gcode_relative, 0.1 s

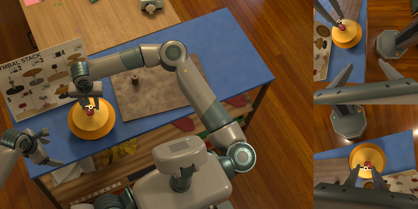R 562 152 188, -1 -1 -100, 37 93 -1, 45. L 423 356 202, 6 -34 -94, -99 -17 0, 100. Base. Camera -245 254 1719, 41 -21 -89, -41 -91 2

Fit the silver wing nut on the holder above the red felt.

T1 G91 G1 X-0.6 Y0.2 Z0.1 A0.0 B0.0 C0.0 S34.8
